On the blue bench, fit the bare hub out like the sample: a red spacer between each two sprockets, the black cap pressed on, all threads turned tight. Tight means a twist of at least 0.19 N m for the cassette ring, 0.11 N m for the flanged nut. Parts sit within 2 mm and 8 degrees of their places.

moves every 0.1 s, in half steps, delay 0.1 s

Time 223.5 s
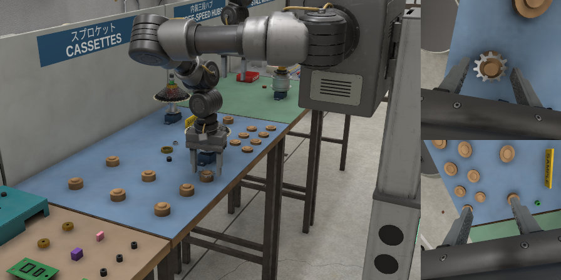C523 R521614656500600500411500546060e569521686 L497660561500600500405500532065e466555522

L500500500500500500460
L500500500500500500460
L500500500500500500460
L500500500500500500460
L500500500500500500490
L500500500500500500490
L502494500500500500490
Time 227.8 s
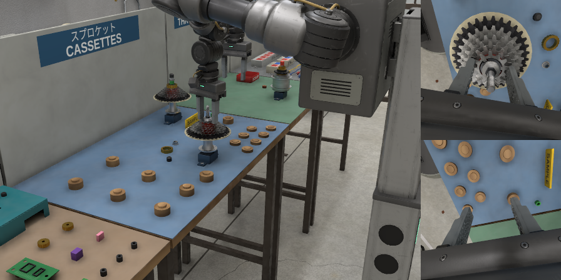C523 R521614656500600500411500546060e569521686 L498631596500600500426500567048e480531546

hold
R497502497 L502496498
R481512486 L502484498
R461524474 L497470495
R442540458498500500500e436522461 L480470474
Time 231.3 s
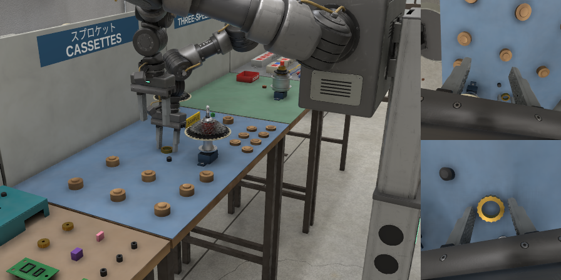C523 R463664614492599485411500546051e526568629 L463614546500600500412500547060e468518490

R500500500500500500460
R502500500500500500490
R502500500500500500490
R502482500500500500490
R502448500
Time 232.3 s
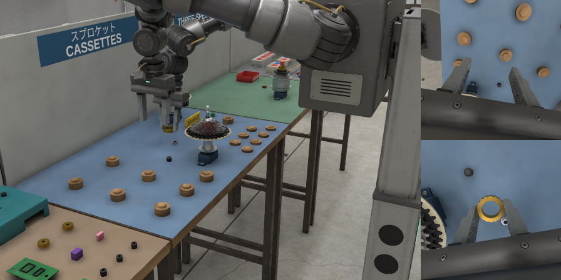C523 R467642612492599485411499546039e527551639 L463614545500600500412500547060e467518490

R551404472
R559410469e525432540
R566416467e526436535
R572424464e528442533
R577432460e524452525
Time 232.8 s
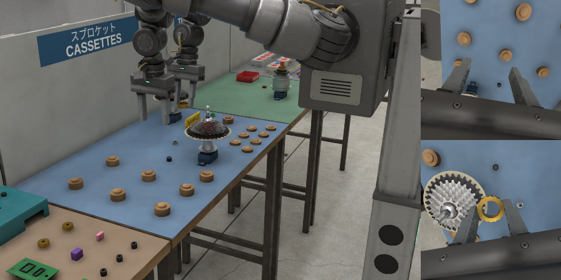C523 R481620605491599485411499546039e533534650 L463614545500600500412500547060e468518490

R577450459e518466518
R573474461e513480513
R557502469 Le502494502
R533518483
R511522494
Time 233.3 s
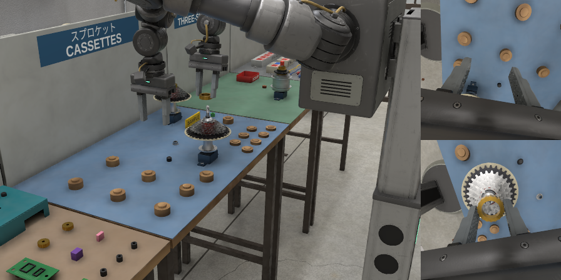C523 R497612596492599485411499546039e537526654 L463613545500600500412500547060e468518490

R502514500
hold
hold
hold
R502522500
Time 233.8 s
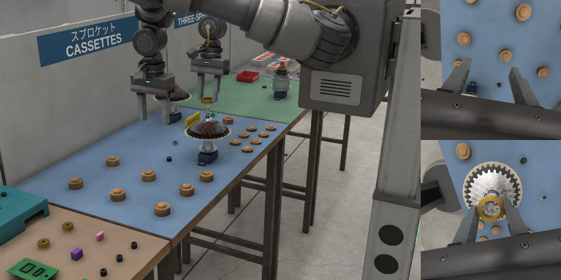C523 R498615596492599485411500546039e536528655 L463614545500600500412500547060e468517490

R500546500
R500556500
R500548500
R502532500
R502518500
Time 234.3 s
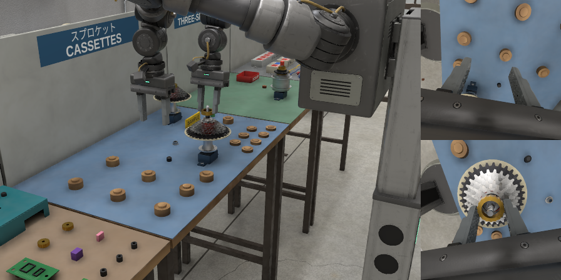C523 R498625596492599485411500546039e535535654 L463614546500600500412500547060e468517490

R502508500
R500508500
R498506500
R500506500
hold
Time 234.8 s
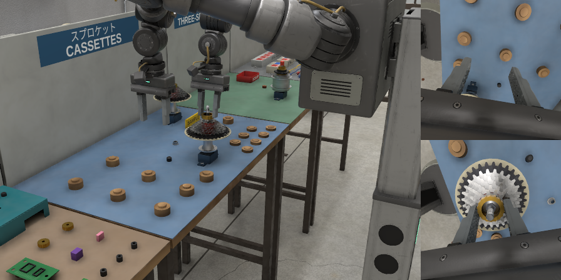C523 R498627596492599485411500546039e534538654 L463614546500600500412500547060e468517490

hold
hold
R500502500
R500504500
R500504500
R500502500500500500513
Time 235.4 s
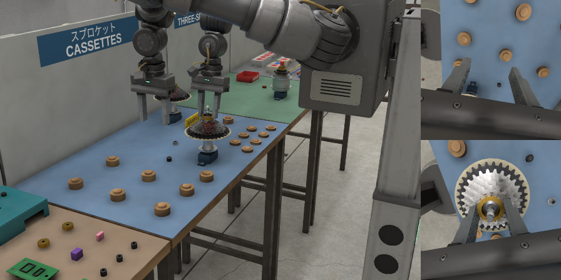C523 R498628596492599485411500546039e534539654 L463614545500600500412500547060e468517490

hold
hold
hold
hold
R500500500507500496500
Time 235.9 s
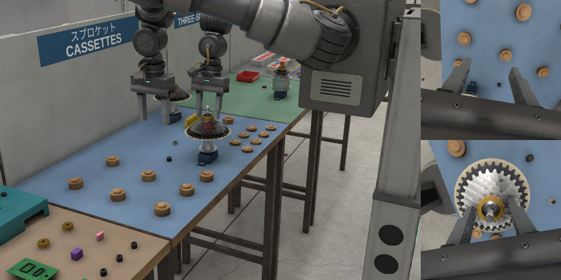C523 R498629596492599485411500546052e534539654 L463614545500600500412500547060e468517490

R502500500517500492500
R500500500522500489500
R500500498522494489500
R500500500515454495500e485472452
R500500500506410499500
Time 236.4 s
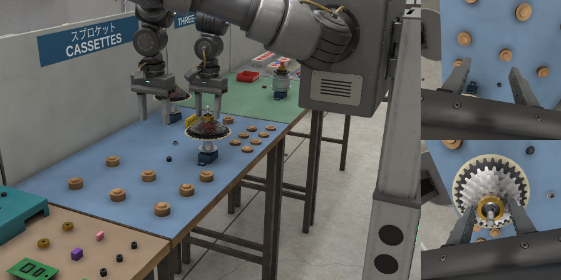C523 R498629596499600498411500545052e530536644 L463614545500600500412500547060e468517490

R500498502502386500500
R502500502500380500500
R502500500500380500500
R500500500500378500500e503468487
R500500500500380500500
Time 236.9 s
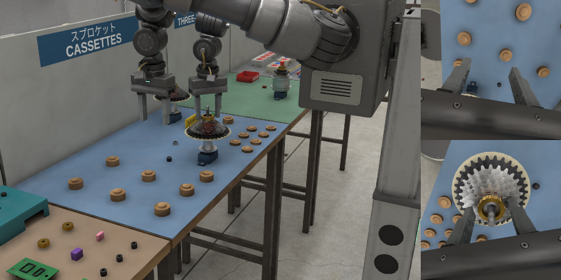C523 R498629596500600500410500457052e529530640 L463613546500600500412500547060e468517490

R500498500500378500500
R502500500500378500500
R500498500500378500500e501472477
R500500500500380500500
R500498500500380500500e502486491
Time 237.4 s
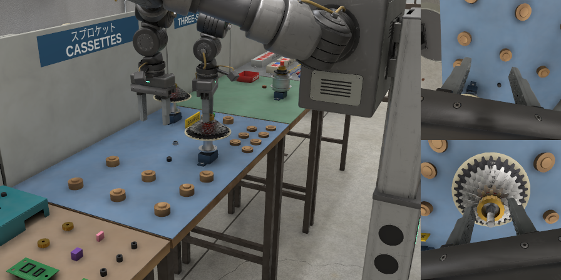C523 R498629596500600500492500400052e530523635 L463613546500600500412500547060e468517490

R502500500500378500500e500502502
R500500502500378500500e500502502
R500500502500378500500e500500502
R500500500500378500500e500498498
R500500498500378500500e500500500
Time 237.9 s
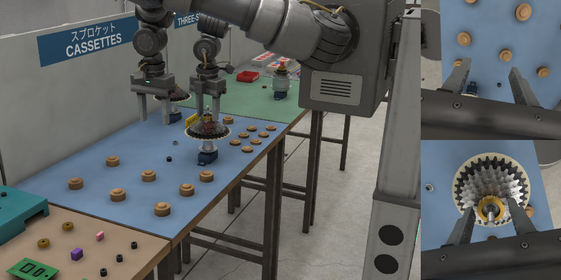C523 R498629596500600500582500443052e530521634 L463614546500600500412500547060e468517490

R500500500500378500500e500498498
R500498500500380500500e501502504
R500498502500386500460
R500500500500424500460
R500500500500468500460
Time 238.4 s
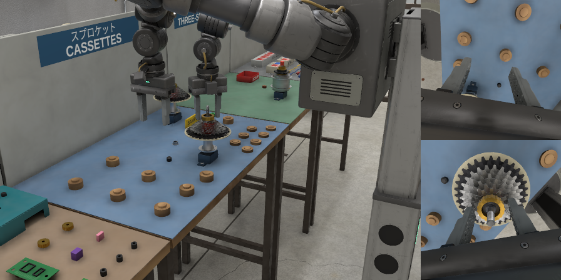C523 R498629596500600500591500541052e530521634 L463614545500600500412500547060e468517490

R502500500500494500460
R500500500500500500490
R500500500500500500490
R500500500500508500490
R500500500500550500500
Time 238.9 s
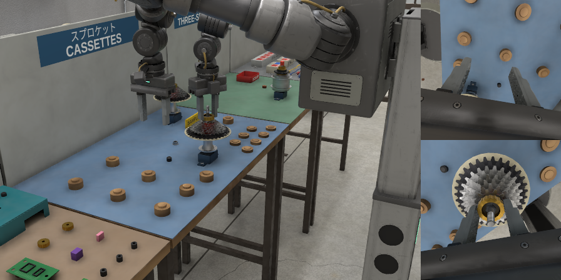C523 R498629596500600500585500553039e530520633 L463614545500600500412500547060e468517490

R500500500500596500500
R500500500500622500500
R500500500500626500500
R500500500500628500500
R500500500500628500500
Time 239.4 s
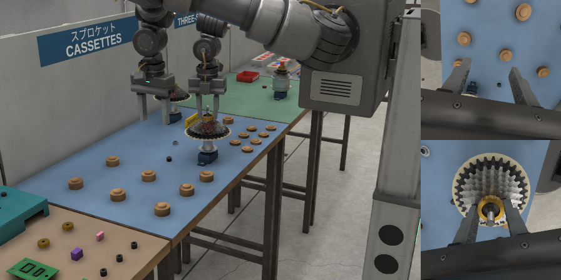C523 R498629596500600500598500481039e530525637 L463614546500600500412500547060e468517490

R500500500498628500500
R500500500498630500500
R500500500500628500500
R500500500500628500500
R500500500500628500500e499514504
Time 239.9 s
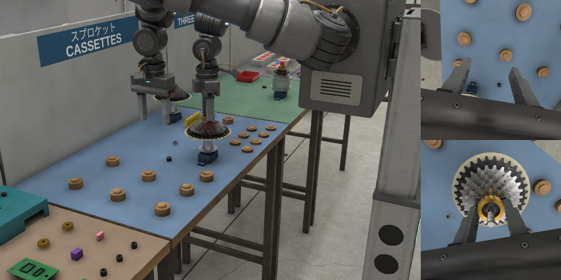C523 R498629596500600500517500401039e529533641 L463613545500600500412500547060e468517490

R500500500500630500500e500500500
R500500500500628500500
R500500500500628500500e500500500
R500500500500628500500e500500498
R500500500500630500500e499494494
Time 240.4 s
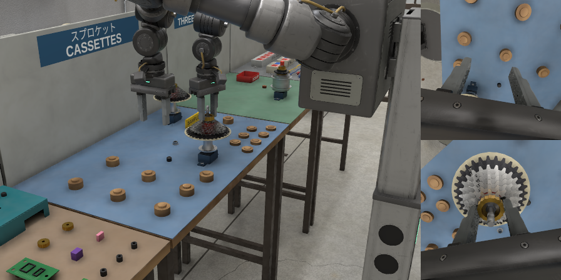C523 R498629596500600500419500441039e529536642 L463614546500600500412500547060e468517490

R500500500500628500500e500502502
R500500500500628500500e500498498
R500500500500628500500e500502500
R500500500500628500500e499496496
R500500500500630500500e500502500
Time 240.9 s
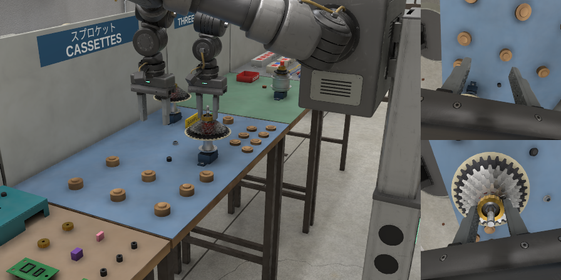C523 R498629596500600500411500546039e529535642 L463614545500600500412500547060e468517490

R500500500500630500500e500500498
R500500500500630500500e500502500
R500500500500620500500
R500500500500578500500
R500500500500534500500
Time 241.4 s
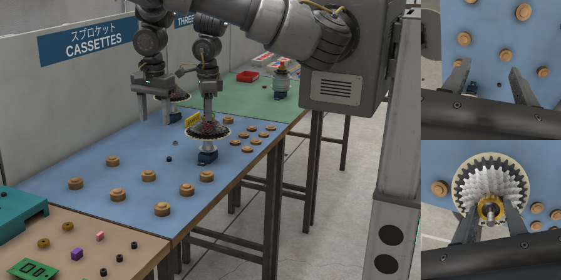C523 R498629596500600500497500600039e529536642 L463614545500600500412500547060e468517490

hold
hold
hold
R500500500500500500513
hold
hold
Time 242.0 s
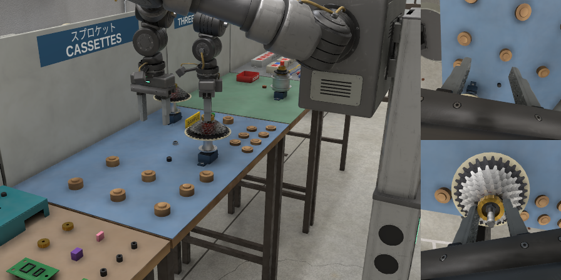C523 R498629596500600500504500600041e529537643 L463614545500600500412500547060e468517490

hold
R500500500500472500500
R500500500500426500500e500478492
R500500500500390500500
R502500500500376500500
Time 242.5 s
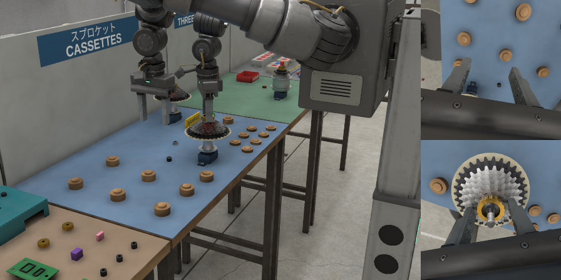C523 R498629596500600500473500596052e529536642 L463614546500600500412500547060e468517490

R502500500500374500500e501472487
R500498500500374500500
R500498500500372500500
R500500500500374500500e503468485
R500500500500374500500
